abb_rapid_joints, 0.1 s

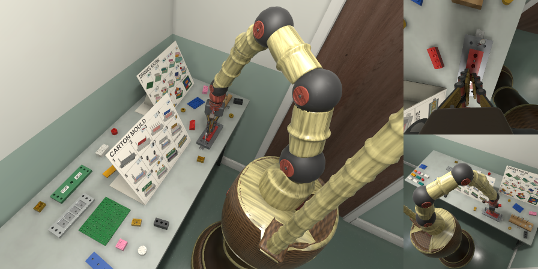R joints 29 20 43 93 0 24 37, 471 -243 64, 0 0 -100, -91 -41 0, 5. Torso joints 303. Base. Camera 99 542 993, 31 -58 -75, -81 -58 11
MoveAbsJ [28.9,20.3,43.4,92.8,-0.2,23.5,37.2], vmax, fine, tool0;
g_MoveTo 4.5;
Set_torso [303.0];
Set_base [0.0,0.0,0.0];

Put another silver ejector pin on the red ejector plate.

MoveAbsJ [28.9,20.6,43.5,92.6,-0.2,23.2,37.3], vmax, fine, tool0;
g_MoveTo 0.0;
Set_base [0.2,-0.1,0.0];
